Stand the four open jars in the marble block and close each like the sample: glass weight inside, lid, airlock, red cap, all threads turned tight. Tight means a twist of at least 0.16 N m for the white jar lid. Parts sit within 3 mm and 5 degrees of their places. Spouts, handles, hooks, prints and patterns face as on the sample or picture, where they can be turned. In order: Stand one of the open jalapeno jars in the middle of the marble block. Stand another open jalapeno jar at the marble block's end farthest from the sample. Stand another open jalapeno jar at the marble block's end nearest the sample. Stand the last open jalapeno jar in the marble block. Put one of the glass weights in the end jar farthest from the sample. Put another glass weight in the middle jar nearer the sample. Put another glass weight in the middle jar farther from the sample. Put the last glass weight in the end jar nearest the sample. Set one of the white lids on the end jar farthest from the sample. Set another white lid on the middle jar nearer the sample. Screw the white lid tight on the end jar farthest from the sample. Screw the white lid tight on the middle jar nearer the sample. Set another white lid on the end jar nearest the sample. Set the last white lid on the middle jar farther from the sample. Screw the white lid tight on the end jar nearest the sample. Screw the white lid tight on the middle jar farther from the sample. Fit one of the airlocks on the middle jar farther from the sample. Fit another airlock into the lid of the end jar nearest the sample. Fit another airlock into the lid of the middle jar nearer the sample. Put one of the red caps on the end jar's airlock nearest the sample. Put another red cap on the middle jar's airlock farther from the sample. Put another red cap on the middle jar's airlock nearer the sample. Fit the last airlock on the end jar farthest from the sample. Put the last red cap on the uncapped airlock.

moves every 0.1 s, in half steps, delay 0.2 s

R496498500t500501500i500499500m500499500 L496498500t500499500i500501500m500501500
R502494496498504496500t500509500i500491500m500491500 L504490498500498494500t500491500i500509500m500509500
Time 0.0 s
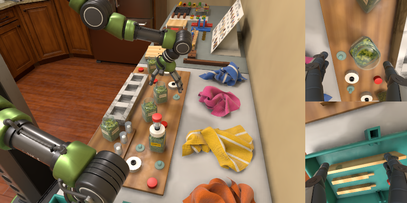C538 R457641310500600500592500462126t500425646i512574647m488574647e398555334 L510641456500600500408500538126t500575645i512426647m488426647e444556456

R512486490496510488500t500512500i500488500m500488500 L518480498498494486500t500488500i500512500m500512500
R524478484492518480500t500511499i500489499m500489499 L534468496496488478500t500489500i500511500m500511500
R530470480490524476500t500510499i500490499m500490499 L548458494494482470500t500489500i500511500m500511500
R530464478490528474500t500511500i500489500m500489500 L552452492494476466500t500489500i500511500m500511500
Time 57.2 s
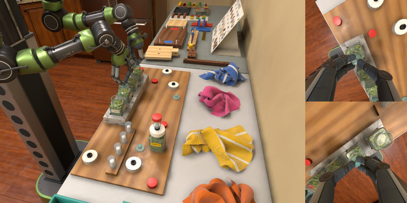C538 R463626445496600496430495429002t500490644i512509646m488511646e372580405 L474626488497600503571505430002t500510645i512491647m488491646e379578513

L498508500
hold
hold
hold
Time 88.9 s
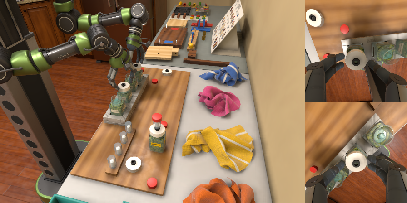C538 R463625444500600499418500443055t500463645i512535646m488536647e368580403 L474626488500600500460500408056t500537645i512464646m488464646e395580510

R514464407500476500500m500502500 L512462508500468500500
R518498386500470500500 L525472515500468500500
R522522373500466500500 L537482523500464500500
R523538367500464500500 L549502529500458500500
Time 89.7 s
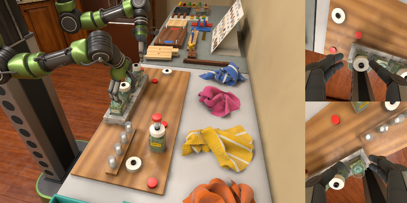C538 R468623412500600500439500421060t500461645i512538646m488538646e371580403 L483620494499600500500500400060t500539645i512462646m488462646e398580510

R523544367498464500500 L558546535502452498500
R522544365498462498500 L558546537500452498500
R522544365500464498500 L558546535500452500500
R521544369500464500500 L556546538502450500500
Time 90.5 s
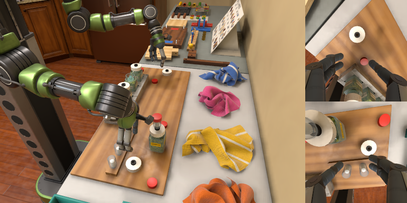C538 R476638369500600500475500403060t500461645i512538646m488538646e393575391 L503636506499600500552500415060t500539645i512462646m488462646e407579511

R502526469 L549538533500458498500
L538530525500466498500
R499506496498498498500 L526520517502478498500
L512512510502488500500
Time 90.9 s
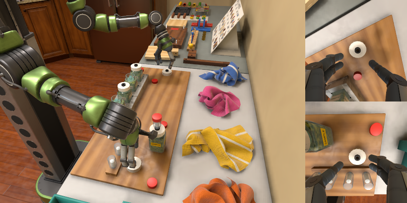C538 R478644360500600500483500401060t500461645i512538646m488538646e401572384 L513643512499600499574500432060t500539645i512462646m488462646e415578513

hold
R498498500500500500500 L500500500500498500500
hold
hold
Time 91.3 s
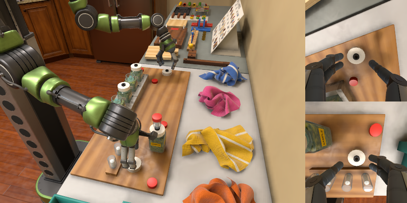C538 R478644360500600499484499401060t500461645i512538646m488538646e401572384 L515645513499600500577501436060t500539645i512462646m488462646e416577513

R496516501 L498514500500500498500
R494534501 L500530500
R492548502 L498544500
R494550501t500504500i500496500m500496500 L500546500t500496500i500504500m500504500
R496540501t500505500i500495500m500495500 L498538500t500495500i500505500m500505500
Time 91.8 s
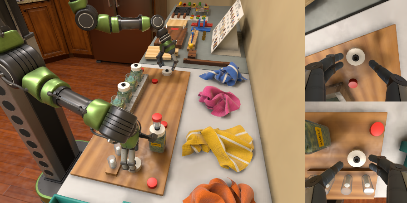C538 R477649360500600500484500401060t500461645i512538646m488538646e401571384 L515649513500600500577500437060t500539645i512462646m488462646e417577513

R498530500500502500500t500505500m500495500 L498528500t500495500m500505500
R498516500t500505500i500495500m500495500 L498514500t500495500i500505500m500505500
Rt500505500i500495500m500495500 Lt500495500i500505500m500505500
Rt500499500i500500501m500499500 Lt500500501i500505500m500500501
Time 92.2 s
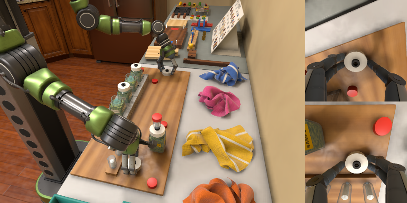C538 R477655360500600500483500401050t500466645i512533646m488533647e403570383 L515654513500600500577500437050t500534645i512467646m488467646e418577513

Rt500505499i500497500m500496499 L498500500t500497500i500502500m500502500
Rt500512498i500492499m500492499 Lt500490498i500506499m500507499
Rt500517496i500488497m500489497 Lt500483495i500509498m500511497
Rt500515496 Li500511497m500512497
Rt500515496i500487497m500487497 Lt500484496i500513497m500513497
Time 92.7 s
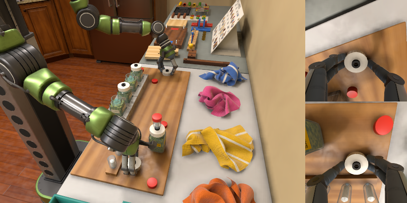C538 R477655360500600500483500401048t500467645i512532647m488532646e403570383 L515655513500600500577500437047t500533646i512469647m488468647e418577513

R498488500 L498488500
R498468500 L498470500
R496436503 L496442499
R496402509500498500500 L493412497
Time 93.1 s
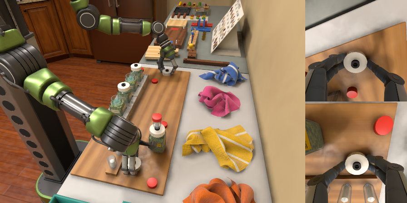C538 R477655360500600500483500401046t500468645i512532646m488532646e403570383 L515654513500600500577500437045t500531645i512468646m488468647e418577513

R489384529500494500500 L484392489
R480382555500488500500 L468382474
R470402585502482500500 L450392455
R461428612502478500500 L430412434500500500500
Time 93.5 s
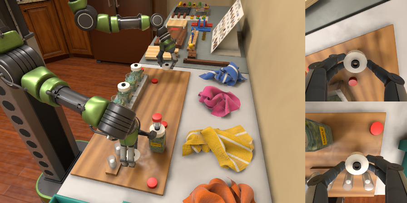C538 R477639362500600500485500401046t500468645i512532646m488532646e397573387 L514640512500600500577499437045t500531645i512468646m488468647e413578512

R454454629500474502500 L415436421
R452470640500474502500 L407454410
R453476642500472502500 L402466407
R453480642502472500500 L400470406
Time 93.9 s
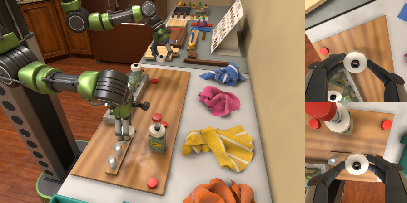C538 R472628377500600500495500400046t500468645i512532646m488532646e391576393 L505627503501600500577499437045t500531645i512468646m488468647e404579510

R452482640502472500500 L400472406
R452484638502472500500 L402472407
R456488629502474500500 L402476407
R461494614502478500500 L404484409
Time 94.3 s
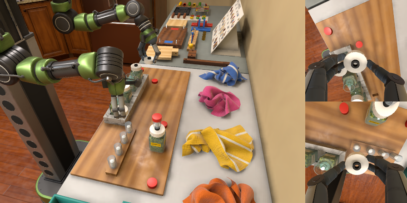C538 R463625403500600499513499401046t500468645i512532646m488532646e380579401 L487621486501600500577500437045t500531645i512468646m488468647e387579511

R471504589502484500500 L415502419
R479514559502490502500 L432522434
R488516533502494502500 L452534454
R493510516 L473538475
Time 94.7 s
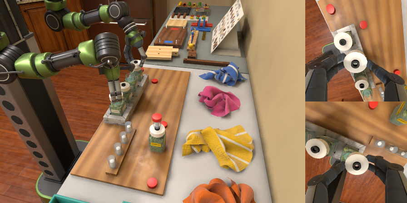C538 R458624421500600500524499403046t500468645i512532646m488532646e376579403 L472620471501600500577500437045t500531645i512468646m488468647e380578517

R497504507 L487528488
L493516497
hold
hold
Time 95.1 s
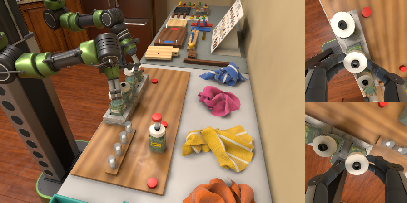C538 R457626424499600500526500404046t500468645i512532646m488532646e376579403 L468625467500600500577500437045t500531645i512468646m488468647e378578519

hold
hold
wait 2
R498500500500494498500 L500502498
R498502500498486498500 L500504498
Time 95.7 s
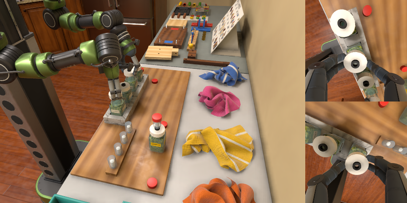C538 R457626424500600501526501403046t500468645i512532646m488532646e376579403 L468626467500600500577499437045t500531645i512468646m488468647e378578519

R498502500498480498500 L500508498
R500502498498482500500 L500512500500498500500
R498502498500486500500 L500514500
R498502498500488500500 L500514500500496500500
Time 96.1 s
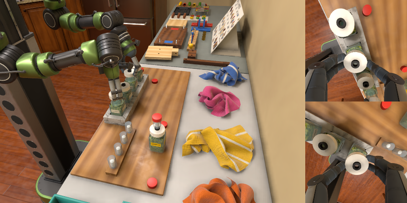C538 R457626424500600500534500406046t500468645i512532646m488532646e377579403 L468627466500600500577500437045t500531645i512468646m488468647e378578519

R498502500500490500500 L498514500500494500500
R498502500500490500500 L498512500
R498506500500490500500 L496510501
R498510500500492500500
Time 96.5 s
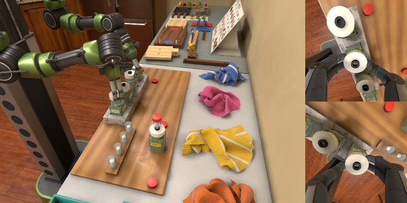C538 R457627423500600500540500408046t500468645i512532646m488532646e378579403 L468629466500600500579500438045t500531645i512468646m488468647e378578519

R498512500500492500500
R498514500500492500500
R498514500500492500500
R498512500500494500500 L498500500
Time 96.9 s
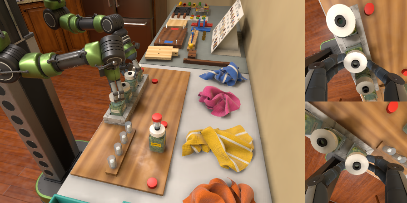C538 R457628423500600500544500410046t500468645i512532646m488532646e378579404 L468630467500600500579500439045t500531645i512469646m488468646e378578519

hold
hold
hold
R500502500500538498500 L498500500500538500500t500486497
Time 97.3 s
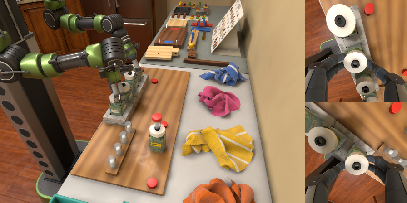C538 R457630424500600500547500412046t500468645i512532646m488532646e379579404 L468630467500600500579500439045t500531645i512469646m488468646e378578519

R500502500500576498500t500513497i500488497m500488498 L498502500500576500500t500487497i500512497m500512498
R500502498500608498500t500512498m500489499 L498502498500608500500t500488497m500511498
R500502498502620500500i500489498 L498502498500620498500i500511498m500510498
R500502498502624500500t500511498i500490498m500490499 L498500498498624498500t500488498i500510499
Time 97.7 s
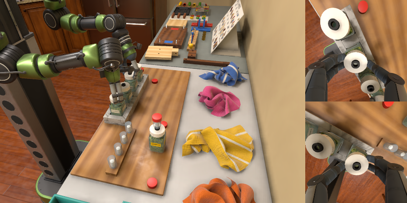C538 R457630423500600499525499403046t500468645i512531646m488532646e376579403 L468630467499600501563501423046t500532645i512469646m488469646e379578518

R500502500502624498500 L498500498498624500500m500509499
R498502500500624498500 L498502498498624500500i500509498
R498502500500624498500 L498502498498624502500
R498502498502624498500 L498502500500624502500
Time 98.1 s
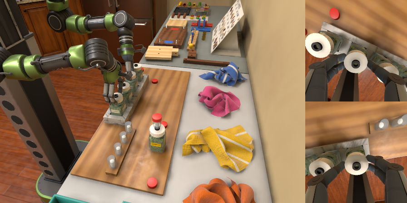C538 R457630423500600499459499409046t500468645i512531646m488532647e366580403 L468630467501600501500501400046t500532645i512469646m488469647e385579514

R500502500501618496500t500508499i500493499m500493499 L498500500500618502500t500491499i500507499m500507499
R500500500501584496500t500503500i500498500m500498500 L498500500500586502500t500497500i500503500m500502500
R500498500499540496500t500499500i500501500m500501500 L498498500498540502500t500501500i500499500m500499500
R498500500500476498500t500498500i500502500m500502500 L500498500498476500500t500502500i500498500m500498500
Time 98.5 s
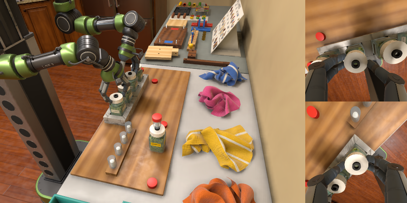C538 R457630423499600500411499455047t500467645i512531646m488532647e357579401 L468630467501600501438501421046t500532645i512469646m488469647e396580510

R498500500498422500500t500497500i500503500m500503500 L500498500500422500500t500503500i500497500m500497500
R496500503500382500500m500502500 L498498500500382500500i500497500
R498496502500364500500t500498500 L498498500500364500500t500502500m500498500
R499496504502354500500t500499500 L498498500500356498500m500498500
